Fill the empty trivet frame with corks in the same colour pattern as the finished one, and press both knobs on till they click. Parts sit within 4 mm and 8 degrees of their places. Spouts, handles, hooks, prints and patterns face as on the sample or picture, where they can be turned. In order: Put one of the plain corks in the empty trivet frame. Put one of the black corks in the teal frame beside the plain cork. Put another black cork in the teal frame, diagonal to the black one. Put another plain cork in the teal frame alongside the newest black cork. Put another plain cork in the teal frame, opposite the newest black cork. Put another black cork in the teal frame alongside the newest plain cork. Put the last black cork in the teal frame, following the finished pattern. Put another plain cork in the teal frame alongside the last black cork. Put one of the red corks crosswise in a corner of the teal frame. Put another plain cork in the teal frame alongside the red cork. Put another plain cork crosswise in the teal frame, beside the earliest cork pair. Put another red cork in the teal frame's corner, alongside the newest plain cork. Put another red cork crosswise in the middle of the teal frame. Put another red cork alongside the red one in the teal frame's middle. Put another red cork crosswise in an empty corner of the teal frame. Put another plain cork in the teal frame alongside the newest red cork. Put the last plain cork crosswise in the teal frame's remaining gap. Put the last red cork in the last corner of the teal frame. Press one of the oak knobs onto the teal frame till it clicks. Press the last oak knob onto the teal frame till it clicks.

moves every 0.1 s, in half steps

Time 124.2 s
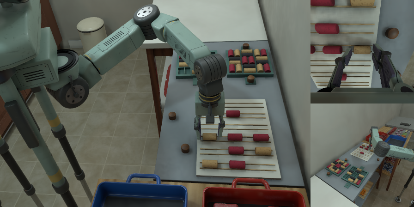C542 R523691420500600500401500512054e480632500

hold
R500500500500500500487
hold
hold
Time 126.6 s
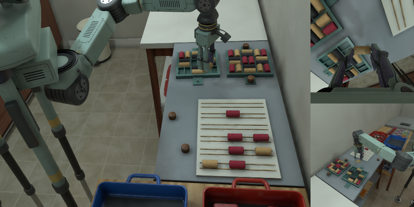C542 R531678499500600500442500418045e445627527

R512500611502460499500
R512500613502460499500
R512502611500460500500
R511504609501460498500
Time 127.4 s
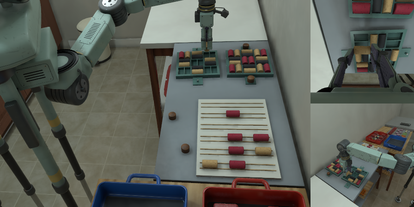C542 R534682539500600500490500401045e445631528

R501520502502496499500
R499510498
R499504498
hold
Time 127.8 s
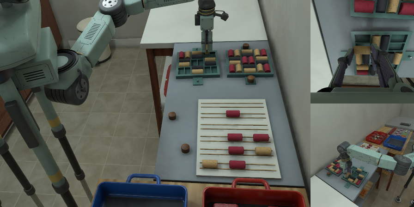C542 R534685539500600501492501400045e445632529

hold
R502500499500498500500
R500502500
R500508500500500500500
R498516499
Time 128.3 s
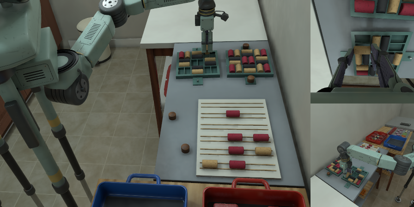C542 R534686539500600501492501400045e445633529

R498522499
R498522499
R500518500
R500512500500500500510
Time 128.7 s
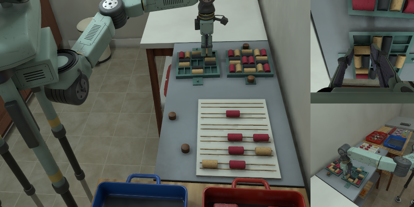C542 R534690539500600501492501400045e444635530

R500508500500500500507
hold
hold
R500496500
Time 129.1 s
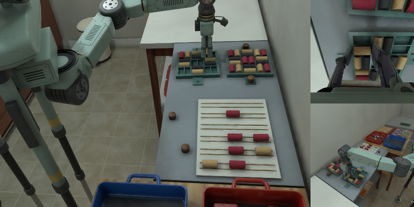C542 R534691539500600500492501400052e444635530

R500486500
R502476499500500500477
R502480499
R500490500
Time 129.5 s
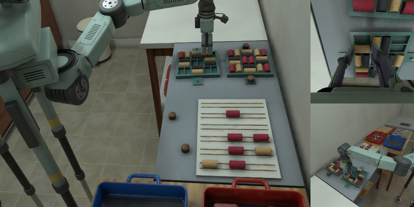C542 R534687539500600501492501400042e445633529

R500500500502500499500
R500504500504500499500
R500506500
R500508500
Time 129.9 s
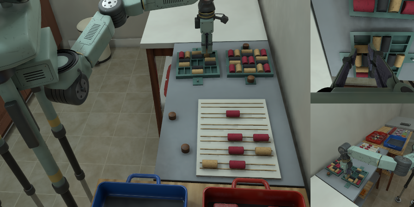C542 R534688539501600502492502400029e444633530

R500514500
R500520500
R500524500
R500526500
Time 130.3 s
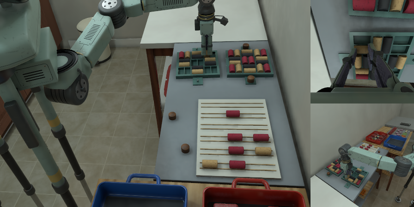C542 R534690539501600502492503400029e444634530

R501520502
hold
hold
R500498500500504500500
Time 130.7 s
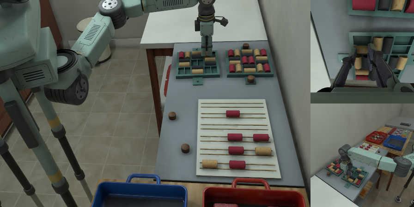C542 R534690539501600502492502400029e444635530

R501478498500510500525
R503460482500520500500
R504452463500528500500
R507468440500534500500
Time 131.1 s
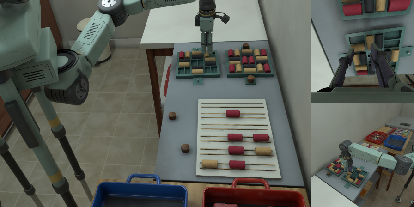C542 R535683534501600502476502403046e444632529

R509482424500536500500
R510492414500538500500
R511496409500540500500
R511502411498542501500
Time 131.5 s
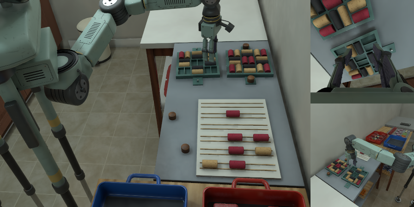C542 R537681515502600502450503414054e447630527

R512502413499540502500
R511502411499540502500
R511500409500540500500
R510500412498540501500
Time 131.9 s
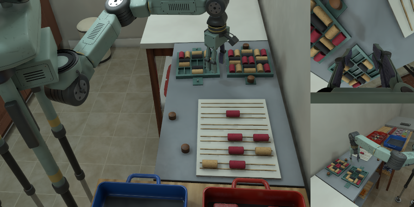C542 R539682497501600502427502432054e452630524

R510500414498540501500
R510500414498540501500
R510500412500540500500
R510500412500540500500
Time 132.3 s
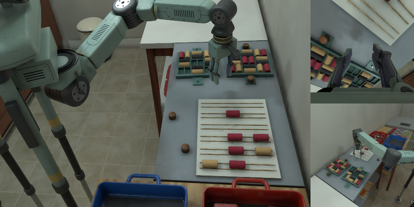C542 R541682478501600501410501456054e460630520

R512500413500540500500
R512502413498540501500
R510500412498540501500
R508502414500538500500
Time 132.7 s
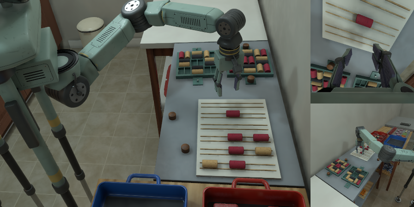C542 R544682460501600500401501484054e469631513

R510502412500540500500
R509506424501534502500
R508510441501528502500
R504516465498520501500
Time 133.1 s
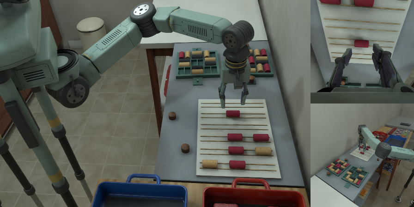C542 R545683445500600501400500508054e477632504

R501518483498512499500
R501516496
R500508500500502500500
R500504500
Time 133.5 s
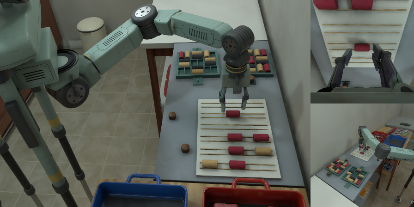C542 R545686444500600500401500512054e478634504

hold
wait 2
R502508501
R502516501
R502520501
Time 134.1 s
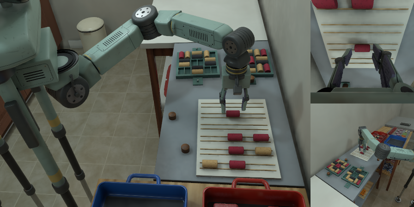C542 R546688444500600500401500512054e478635504

R500518500
R500516500
R500512500
hold
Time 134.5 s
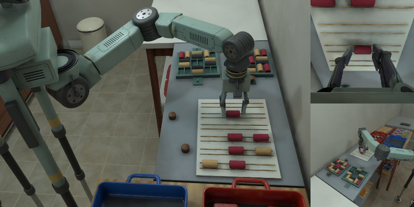C542 R546691444500600500401500512054e478636504

hold
R500500500500500500487
hold
hold
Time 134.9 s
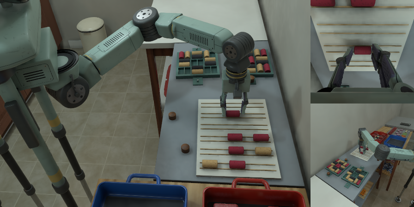C542 R546691444500600500401500512047e478636504

hold
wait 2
R500498500500500500495
R500486500500496500500
R499470502500492500500
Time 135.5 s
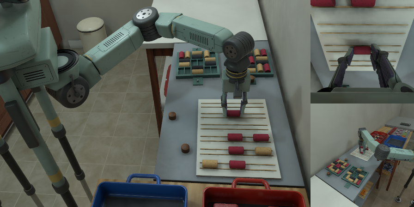C542 R546690444500600500401500511045e478636504

R499454511500484500500
R499446525500474500500
R498452551500466500500
R497466574500460500500
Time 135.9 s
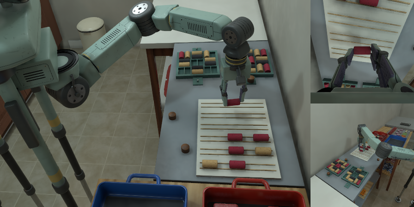C542 R546681448500600500400500497045e475630505

R497482588500458500500
R495494591500460500500
R495500589500460500500
R495500591500460500500
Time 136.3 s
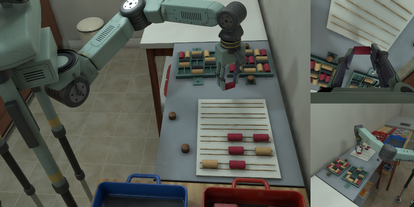C542 R545678468500600500406500465045e467629513

R496500593500460500500
R495500591502460499500
R497500588502460499500
R497500588500462500500
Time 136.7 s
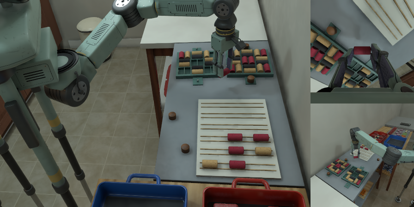C542 R544678485501600500419501442045e460629519

R496500593501460502500
R495500591500460500500
R495500591502460499500
R494500593502460499500
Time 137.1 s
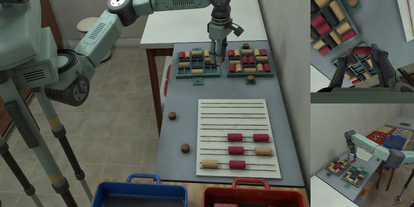C542 R543678507500600500442500418045e454629523

R495500589500460500500
R495500591500460500500
R497502588502460499500
R496508587502462499500
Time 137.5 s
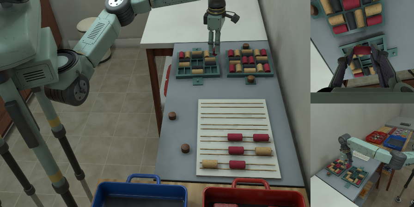C542 R542678526500600500469500405045e452630524

R497516574502466499500
R498526557500472500500
R498528530500480500500
R499524511502488499500
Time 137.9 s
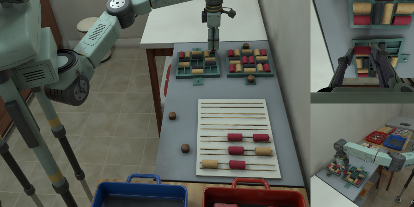C542 R541683538500600500489500401045e452632525

R501516502502494499500
R500510500
hold
hold
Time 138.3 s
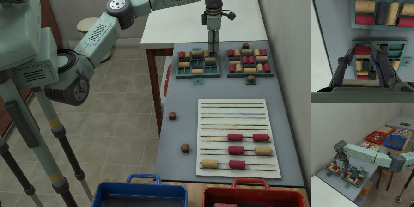C542 R541685539500600500492500400045e452633526

hold
hold
R499508498
R499518498
R499522498
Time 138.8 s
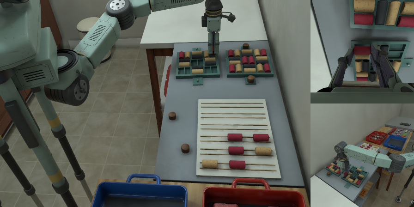C542 R541687538500600500492500400045e452634526

R500520500
R498516501
R498512501500500500510
R500508500500500500507
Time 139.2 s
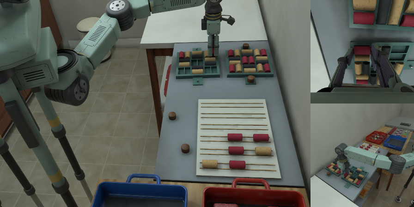C542 R541690538500600500492500400048e451635527

hold
hold
R500498500
R500486500
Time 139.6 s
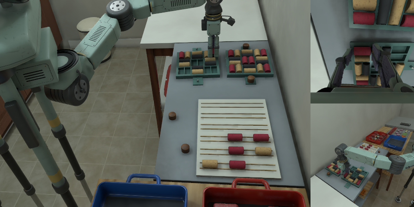C542 R541691538500600500492500400052e451636527

R500476500500500500477
R499478498
hold
R500500500502500499500
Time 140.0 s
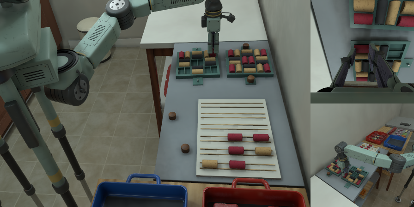C542 R541687538500600501492501400030e451634526

R500504500504500499500
R500506500
R500508500
R500514500
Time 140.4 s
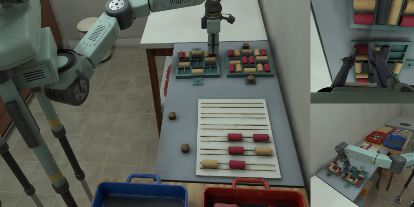C542 R541688538501600502492502400029e451634527

R500518500
R500524500
R500526500
R500522500
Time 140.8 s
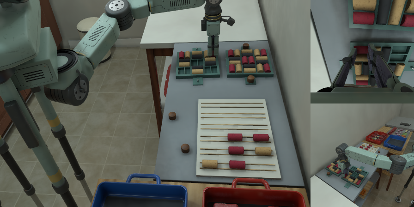C542 R541691538501600502492502400029e451635527

hold
hold
R500498500501504502500
R501478496501508502525
R501458475500518500500
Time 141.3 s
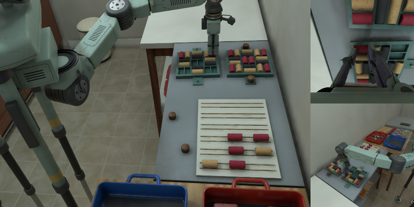C542 R541689538500600502489502401029e451635527

R500452450500526500500
R502464420500534500500
R502484399500538500500
R501496391500540500500
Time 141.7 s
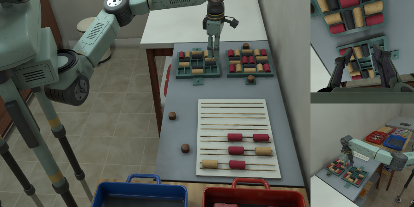C542 R541682523501600502467503406054e451630525

R501500389498540501500
R503500389499540502500
R501502389499540502500
R501500389498540501500
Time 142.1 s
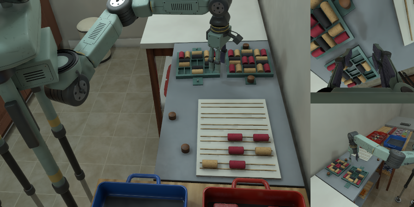C542 R541682496501600502438502422054e454629523

R500500387498540501500
R503500389498540501500
R503502389498540501500
R500500387498540501500
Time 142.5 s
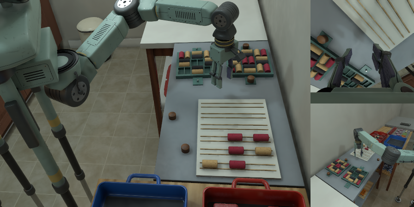C542 R542682472501600501417502444054e462629518

R500500387500540500500
R501500391500540500500
R501502391499540502500
R501502389499540502500
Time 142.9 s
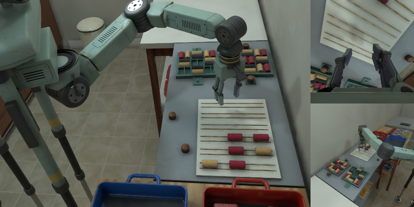C542 R542682449500600501405501470054e472629508

R501500389500540500500
R502500387500540500500
R501502391498538501500
R502506406498534501500
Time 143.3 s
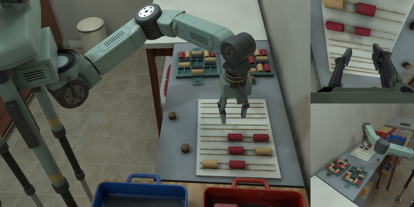C542 R542682426500600501400500499054e482630495

R500510423500528500500
R501514454500518500500
R500518477498512499500
R500516494498506499500
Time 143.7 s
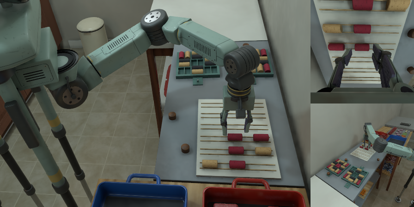C542 R542685417500600500401500511054e487632488

R500510500
R501504502
hold
hold
R500508500
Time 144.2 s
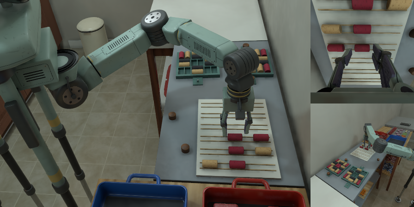C542 R542686417500600500401500512054e487633488

R501516502500502500500
R501520502
R502518501
R502514501
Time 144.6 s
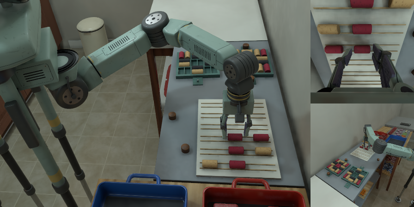C542 R543690417500600500401500512054e487634489

R500510500
hold
R500502500
hold
R500500500500500500487
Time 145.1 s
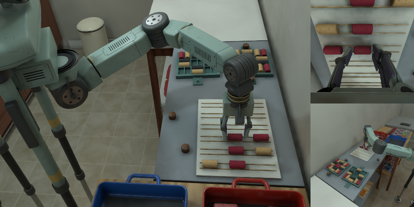C542 R543691417500600500401500512054e488635489

hold
hold
hold
hold
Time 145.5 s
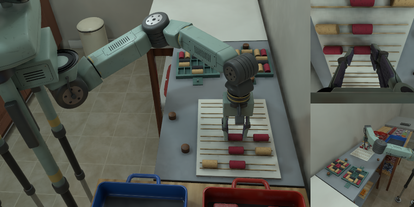C542 R543691417500600500401500512045e487635489

hold
R500492500500498500495
R500478500500496500500
R498460509500488500500
R494444523500478500500
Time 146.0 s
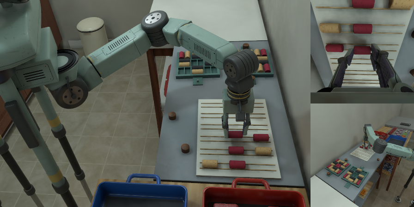C542 R542687418501600500400501509045e487633489

R489444549500468500500
R485460577500464500500
R481480597501460502500
R480492602501460502500
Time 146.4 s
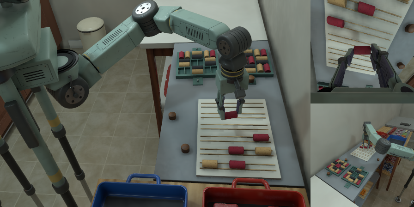C542 R540678430501600500401501487045e479627499

R478498602501460502500
R478500602500460500500
R478500604500460500500
R480500602500460500500
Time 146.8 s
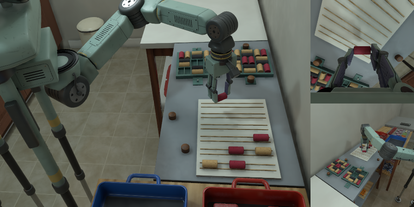C542 R535678451501600500409501458045e466626513

R478500604501460502500
R478500604501460502500
R478500602501460502500
R478500602502460499500
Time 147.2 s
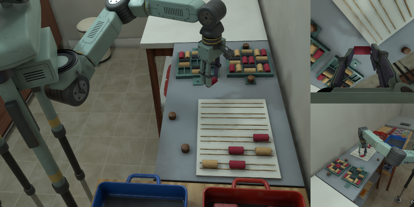C542 R530678476500600500428500431045e453626522

R478500604502460499500
R480500602500460500500
R480500602500460500500
R480500602500460500500
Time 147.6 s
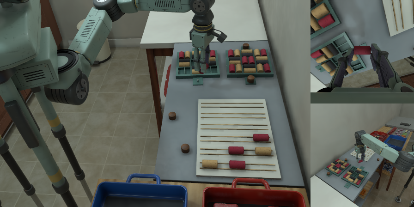C542 R526678498501600500451500413045e441626528

R477500605502460501500
R477502607501460502500
R481510593500464500500
R485520575502468499500
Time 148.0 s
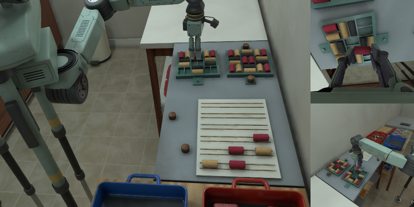C542 R521679520500600499478499402045e432626531

R490526551502476499500
R495528526502484499500
R500524508500492500500
R500514500500496500500
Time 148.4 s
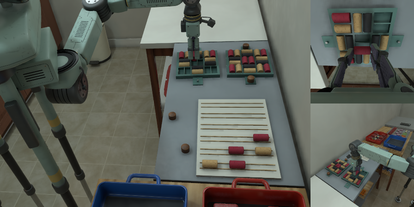C542 R520684527500600500491500400045e430628533

R499506498
hold
hold
hold
R500508500
